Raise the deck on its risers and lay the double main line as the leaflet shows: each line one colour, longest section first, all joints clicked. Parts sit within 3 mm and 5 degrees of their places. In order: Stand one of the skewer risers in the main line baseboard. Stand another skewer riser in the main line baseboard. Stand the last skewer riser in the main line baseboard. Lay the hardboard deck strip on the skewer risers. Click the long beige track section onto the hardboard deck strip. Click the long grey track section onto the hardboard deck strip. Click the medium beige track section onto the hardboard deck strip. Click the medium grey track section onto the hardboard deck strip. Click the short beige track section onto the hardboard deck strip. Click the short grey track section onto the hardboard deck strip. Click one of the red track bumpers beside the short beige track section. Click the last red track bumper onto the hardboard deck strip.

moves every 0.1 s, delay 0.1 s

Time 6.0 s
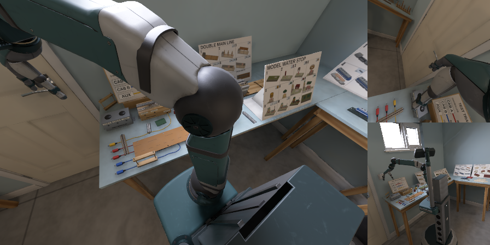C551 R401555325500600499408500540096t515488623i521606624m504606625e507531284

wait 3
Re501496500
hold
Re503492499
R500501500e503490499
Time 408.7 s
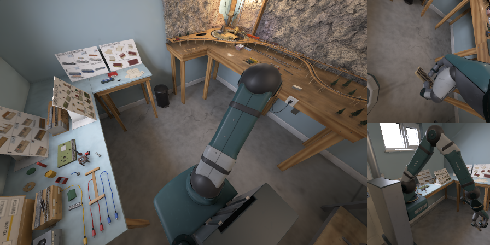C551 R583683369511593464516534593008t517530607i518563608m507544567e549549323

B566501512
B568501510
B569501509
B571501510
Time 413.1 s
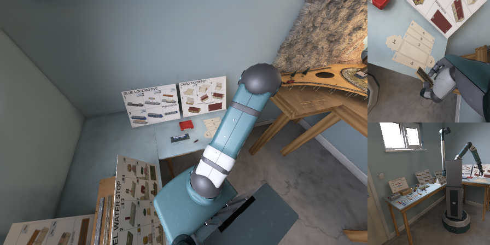C551 R583683369511593464516534593008t517530607i518563608m507544567e550549323

hold
B501500504
B500500513
B500500526
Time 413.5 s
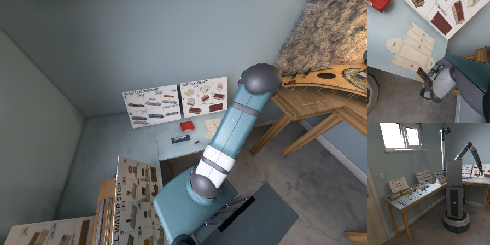C551 R583683369511593464516534593008t517530607i518563608m507544567e549549323

R499500501 B500500538
R499500500 B500500548
B500500557
B500500565
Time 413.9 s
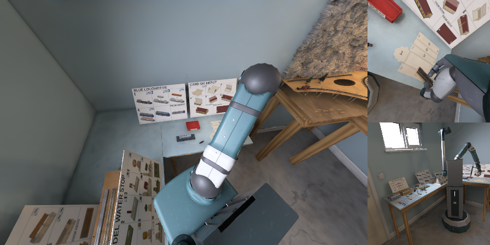C551 R583683369511593464516534593008t517530607i518563608m507544567e549549323

B500500572
R499500500 B500500576
B500500579
B500500580
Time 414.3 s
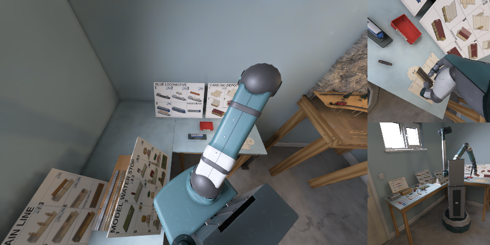C551 R583683369511593464516534593008t517530607i518563608m507544567e548549324

B500500579
B500500576
B500500570
B500500563
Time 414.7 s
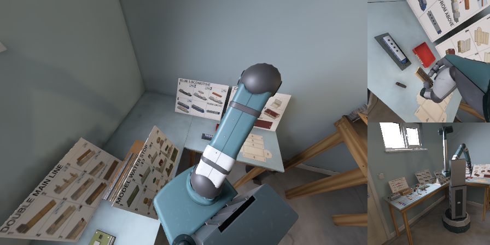C551 R583683369511593464516534593008t517530607i518563608m507544567e548549323

B500500556
B500500546
B500500535
R501499500 B500500523
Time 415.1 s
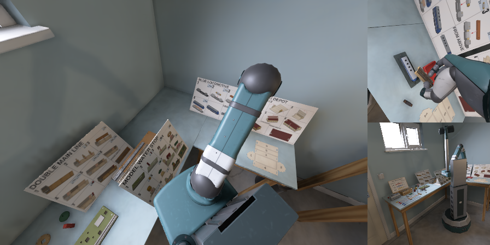C551 R583683369511593464516534593008t517530607i518563608m507544567e549549323

B500500512
R501500500
hold
hold
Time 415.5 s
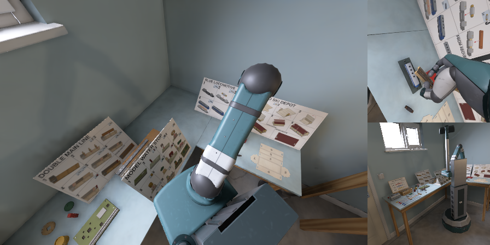C551 R583683369511593464516534593008t517530607i518563608m507544567e550549323

hold
R500494508500502501500
R499489518499505503500
R496489530499508505500
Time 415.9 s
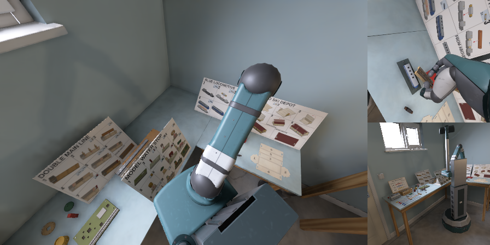C551 R583681372508593463519535592008t517530607i518563608m507544567e549549323

R493491539498510507500
R488492546497513508500
R483493549497515509500i501496498m500500501
R477495549496516508500
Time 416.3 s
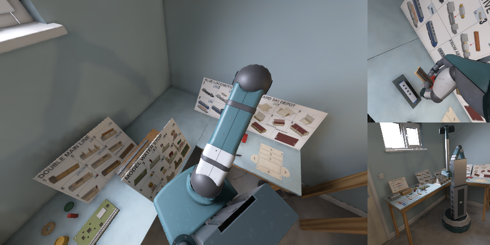C551 R579678388493592460529540587008t517530607i518563608m507544567e548552329

R472496547496516508500t501503499m500500499
R468497544495516507500i501495497m500500498
R464498541495516506500t501504498m500500497
R461498538494517505500t500505498m500500497
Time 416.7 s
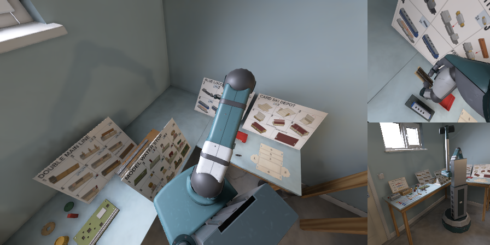C551 R566676407473587458543550575008t518530607i518562607m507544566e545561339

R458498535494517504500i501495498m500501498
R456499530493517503500m500501498
R453500526493517502500
R451500521493516501500
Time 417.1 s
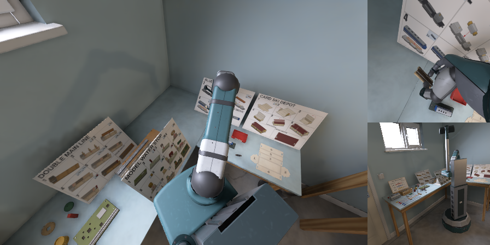C551 R548675422458580458556560557009t518530607i518562607m507545563e538570349

R450499517492516500500
R449499513492516499500
R448500510492516498500
R447500505492516497500
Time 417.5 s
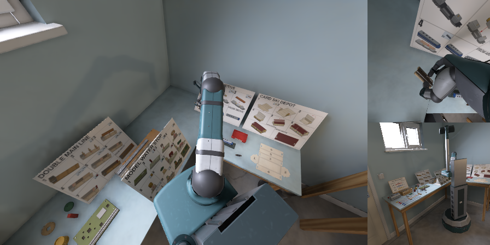C551 R526675429448575460567565535009t518530607i518562607m507545563e528578355

R446501501492516496500
R447501496492515495500
R447500492492514494500
R448500487493514493500
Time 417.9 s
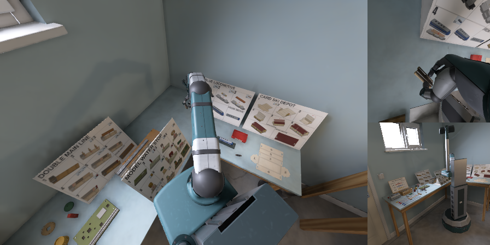C551 R502675429444574464577563511009t518530607i518562607m507545563e516584358

R449501484493514492500t500504498i500496499
R451501480494514491500t500503498i500497499m500500501
R452501476494514490500i500498499m500499502
R454501472494513489500m500499503
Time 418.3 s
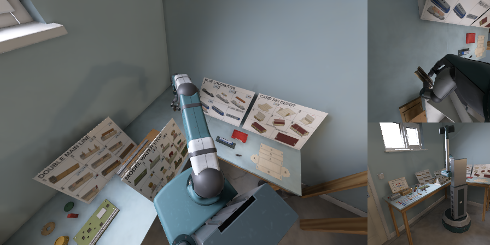C551 R477676420447578469584552485009t518530607i518563608m507545564e500586357

R456502468495512488500m500499503
R459502465496512488500i501496499
R462502462497512487500
R466503458497511486500i500496498
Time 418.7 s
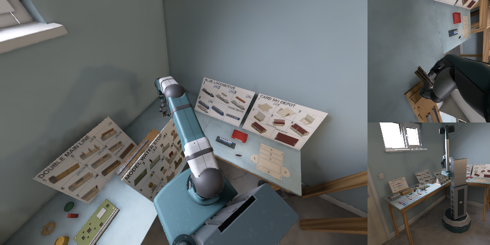C551 R459677406456586473588534467008t518530607i518563608m507544566e488583352

R469504455498510486500
R473505453499510485500m500500501
R477506452500509485500i501496498
R484507455501508486500m500500499
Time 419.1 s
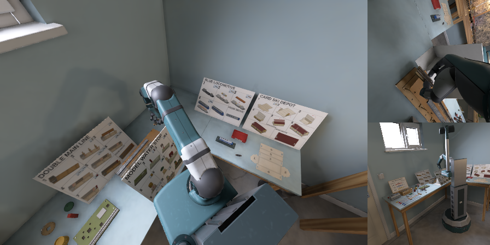C551 R448679388470592476588517455008t518530607i518563608m507544567e479580346

R489508460501506488500t500504499i501495498
R494509467501505490500t500504498m500500497
R497510475501504493500m500501498
R500510484501502495500t499502499i500497499
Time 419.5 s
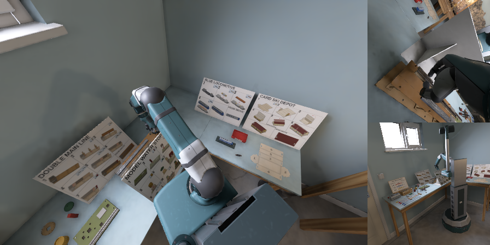C551 R444683372484597480585503447008t518530607i518563608m507544565e471578339

R501510490500501497500m500500501
R501506496m500499502
R500502499m500499503
Rt500502499i501497498
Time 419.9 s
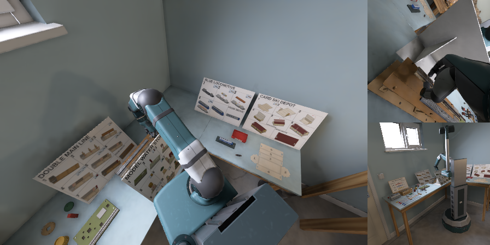C551 R444686368488597481584500446008t517530607i518563608m507544566e469579338

hold
R501501500
R504505500500500501500
R508509499
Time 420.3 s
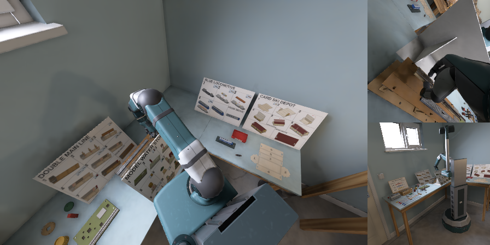C551 R444686368487597481584500446008t517530607i518563608m506544567e469579338

R508512499500500501500
R506514499500500501500
R503514499
R501512499
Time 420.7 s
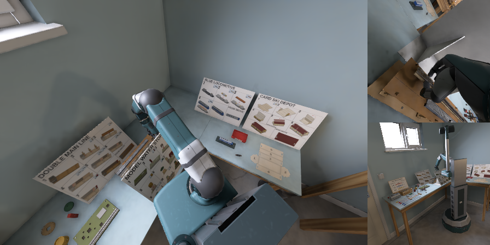C551 R447693368486597481584501446008t517530607i518563608m506544567e470580339

R500508500
R500504500
R500502500
Rt501503499i500496498
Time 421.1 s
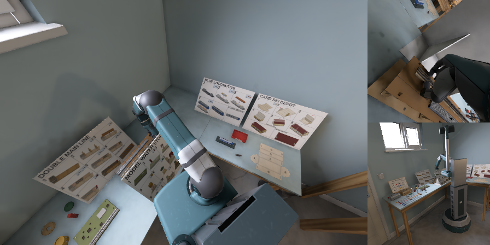C551 R447694368486597481584502446008t517530606i518563608m506544567e469582340

Rm500500499
Rt501504499i501495498m500501498
Ri501494498m500500497
R499502499501502498500t501505498m500500497
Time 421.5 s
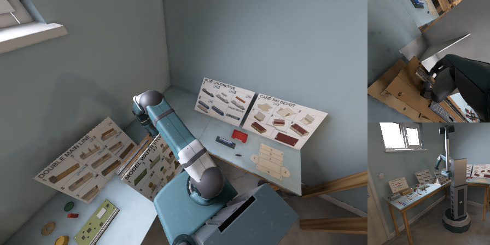C551 R446694368486597481584502446008t517530606i518563608m506544566e469582340

R498502498502504496500m500501498
R497502497
R498501497501501498500
hold
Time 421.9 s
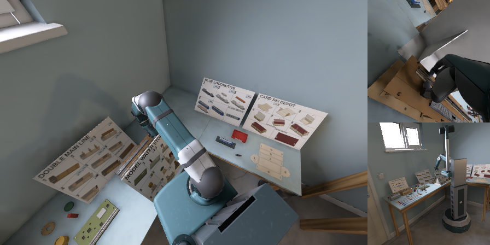C551 R446695367489598483582500443008t517530606i518563608m506545563e468582339

hold
R501501500500500500500
hold
R500501500499499500500
R500501501497496502500
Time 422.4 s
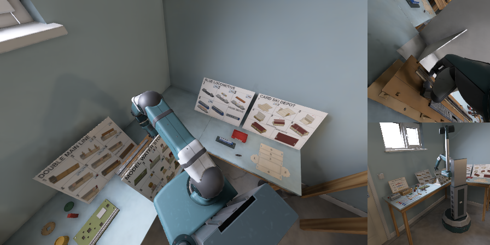C551 R446695367489598484582500443008t518530606i518563608m506545563e468582339

R500501502495493504500
R499501501496494503500
R499501499
R498501497
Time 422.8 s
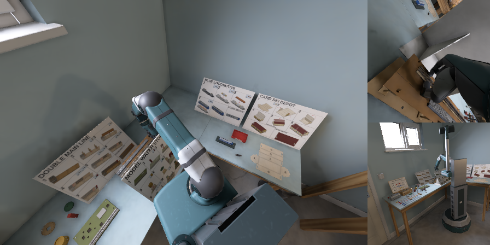C551 R445695367486597478586500449008t518530606i518563608m506545563e468583340

R498501497
R498501497
R498501497501500500500
hold
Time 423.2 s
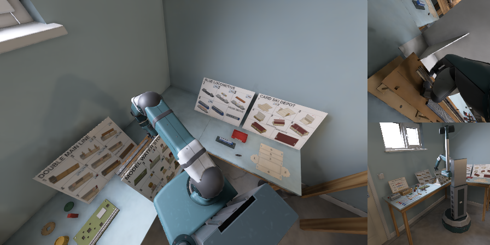C551 R445695366487597478586500449008t518530606i518563608m506545563e467583339

hold
hold
R500500500
hold
hold
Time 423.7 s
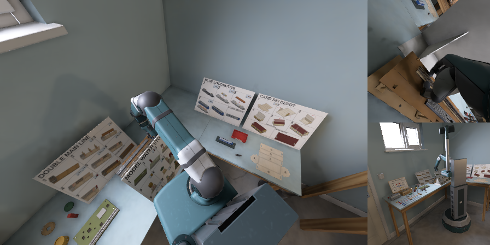C551 R445694365487597479586501449009t518530606i518563608m506545563e467582339

hold
Rt500502499i501496498
Rt500501500i500499500
Rt500498500i500502500
Rt500495501i500504500
Rt499495500i499504500
hold
Ri500502500
Ri500502500
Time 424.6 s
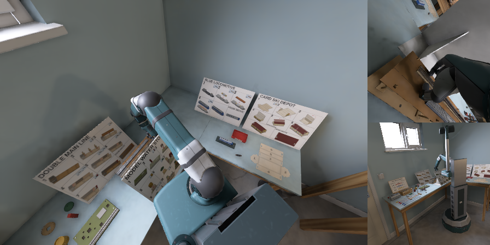C551 R445695365487597479586500449016t517525606i517568608m506545563e468582338

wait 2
R500497500
R500493500
R500488500m500499504
R500484499m500499507
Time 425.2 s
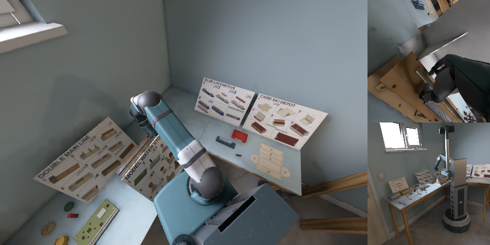C551 R445693365487597479586501449016t517525606i517568608m506545563e468581338

R500480499m500498508
R500477499m500500506
R499471499m500500504
R499464497499499500500
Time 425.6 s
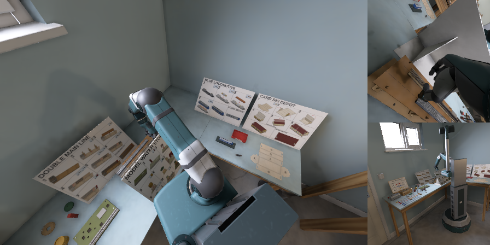C551 R445685365487597479586501449015t517525606i517568608m506543572e469576336

R498457494499498500500
R497453492499498500500m500500501
R495453488500497499500
R493455483500496499500
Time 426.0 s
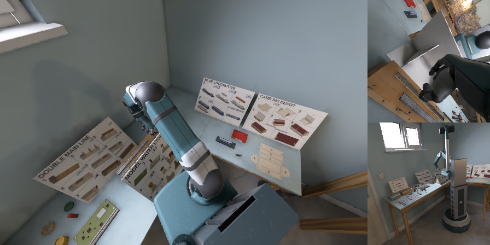C551 R443668363487597478587501451016t517525606i517568608m506544574e473565330

R492457477499494500500
R491461473499492500500
R490466468499491500500
R490471463499490500500
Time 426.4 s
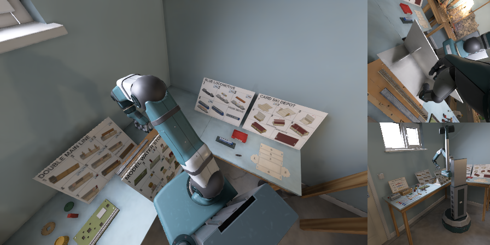C551 R440649353489597477591501459016t517525606i517568608m506544574e475555320

R492477459499489500500
R494483456499489500500
R495488456499488500500
R497491458499488500500
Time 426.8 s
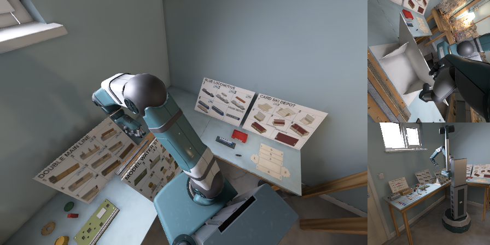C551 R436639335493597475596500474016t517525606i517568608m506544574e477547308

R500495463499490500500
R502497469499491500500
R503499475499493500500
R502499481499494500500
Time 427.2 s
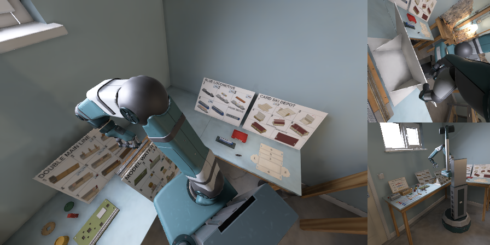C551 R435636317497597474600500491016t517525606i517568608m506544574e479542297

R502500490
R501500498
hold
hold
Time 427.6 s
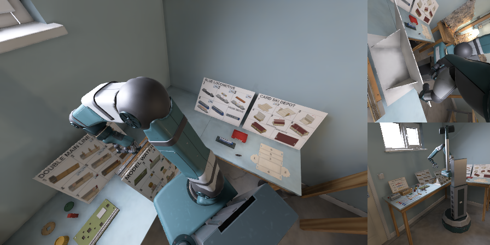C551 R436636313498596474600500495016t517525606i517568608m506544574e480541295

R500500501500500500500
hold
hold
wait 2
B500500498
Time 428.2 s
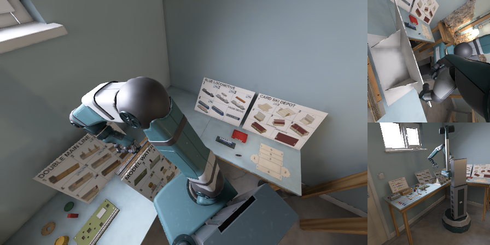C551 R436636313498596473600500495016t517525606i517568608m506544574e480541295

B500500492
B499500482
B498500472
B498500463
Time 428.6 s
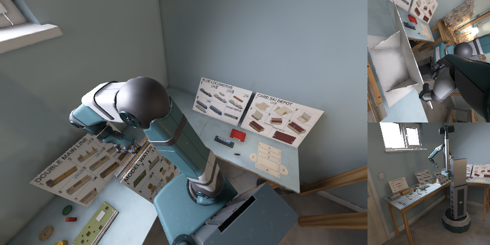C551 R436636313498596473600500495016t517525606i517568608m506544574e480541295

R501499501 B498500455
B498500447
B497500440
R500500501 B497500434
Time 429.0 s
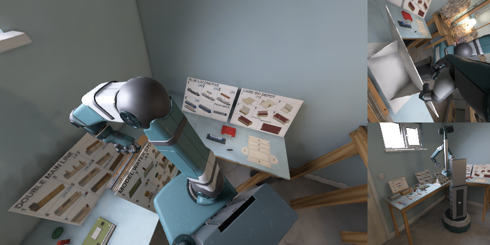C551 R436636314498596473600500495016t517525606i517568608m506544574e479541294

B496500428
R501500501500500500500 B496500424
B496500420
B497500418
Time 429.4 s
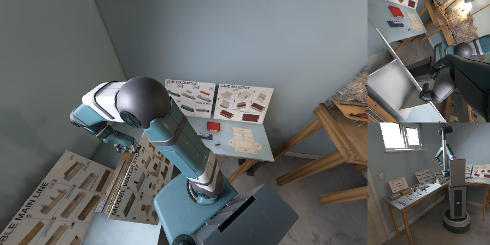C551 R436636314498596473600500495016t517525606i517568608m506544574e479541294

B496500417
B496500417
B496500418
B496500420
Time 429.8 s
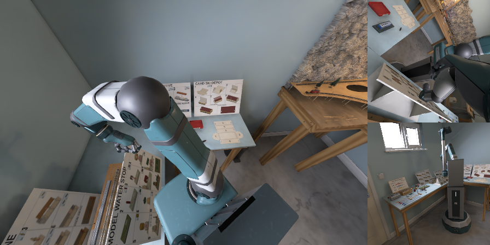C551 R436636314498596473600500495016t517525606i517568608m506544574e479541294

B496500423
B497500427
B497500432
B497500439
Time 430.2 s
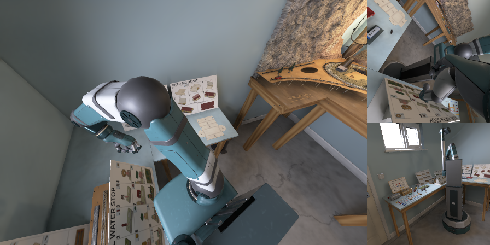C551 R436636314498596473600500495016t517525606i517568608m506544574e479541294

B497500446
R500500499 B497500454
R499500499 B498500463
B499500472
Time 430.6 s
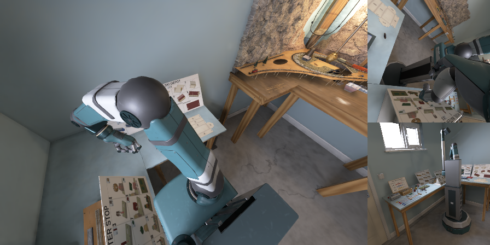C551 R436636314498596473600500495016t517525606i517568608m506544574e479541295

B499500481
B499500490
R500500498 B497500497
B492500500
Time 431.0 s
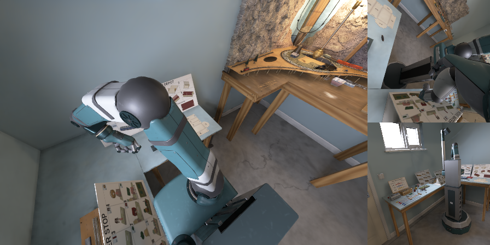C551 R436636314498596473600500495016t517525606i517568608m506544574e480541295

B484500500
R501499499 B475500499
B466500498
B459500497
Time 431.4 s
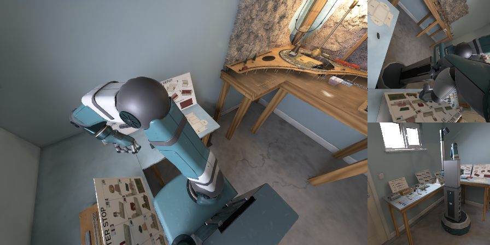C551 R436636313499596473600500495016t517525606i517568608m506544574e479541296

B452500497
B446500497
B441500497
B437500497
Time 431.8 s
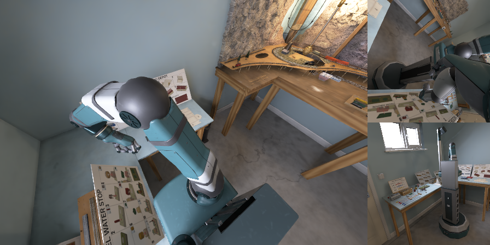C551 R436636314498596473600500495016t517525606i517568608m506544574e480541295

B432501497
B430501497
B428500498
B428500499
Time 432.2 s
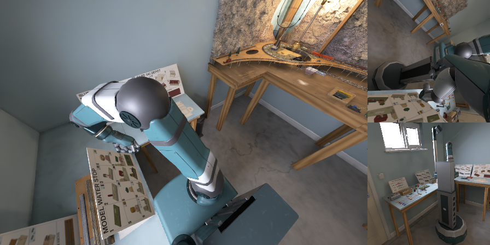C551 R436636314498596473600500495016t517525606i517568608m506544574e478541299

B428500497
B429500497
B432500497
B435500497
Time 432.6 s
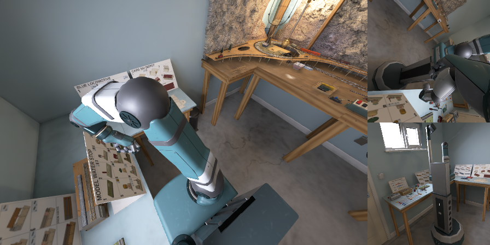C551 R436636314498596473600500495016t517525606i517568608m506544574e478541299

B440501497
B445500498
B451500499
B458500499
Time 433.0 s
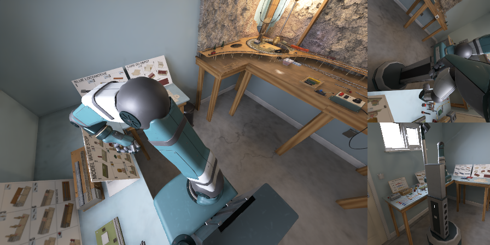C551 R436636314498596473600500495016t517525606i517568608m506544574e478541298

B465500498
B473500499
B481500499
B489500499
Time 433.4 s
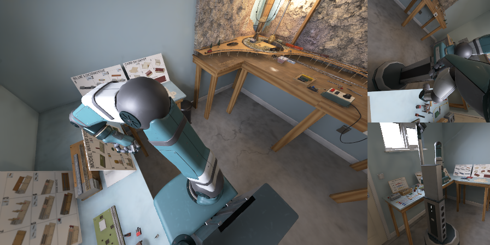C551 R436636314498596474600500495016t517525606i517568608m506544574e479541297

B496500503
B500500514
B501500529
R500500499 B500500544
